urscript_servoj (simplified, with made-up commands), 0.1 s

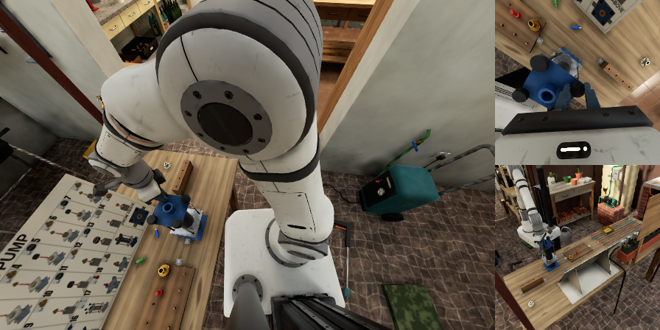R joints -71 16 117 0 47 129, 205 420 269, -1 0 -100, 85 53 -1, 25. Torso joints 532. Base. Camera -9 146 788, 52 -3 -85, -5 -100 0
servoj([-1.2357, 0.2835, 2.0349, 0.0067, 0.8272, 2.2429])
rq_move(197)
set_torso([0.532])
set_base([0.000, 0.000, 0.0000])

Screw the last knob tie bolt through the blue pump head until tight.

servoj([-1.2374, 0.2833, 2.0324, -0.0033, 0.8268, 2.7354])
rq_move(255)
set_base([0.000, 0.000, 0.0002])
